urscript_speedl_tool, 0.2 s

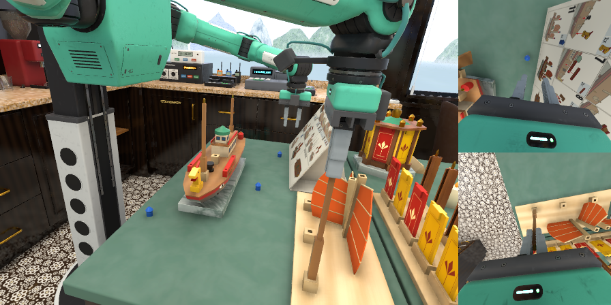R 160 153 349, 0 100 0, 26 0 97, 7. L 248 252 974, 0 100 1, 97 0 -23, 33. Base. Camera 1200, 2 36 93, 100 -4 0

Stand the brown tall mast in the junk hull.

speedl(in_tool([0.000, 0.000, -0.014, 0.00, 0.00, 0.00]), a=5) # right
rq_move(255) # right
speedl(in_tool([0.000, 0.000, 0.000, 0.00, 0.00, 0.00]), a=5) # left
rq_move(179) # left
set_base([0.000, 0.000, 0.00])
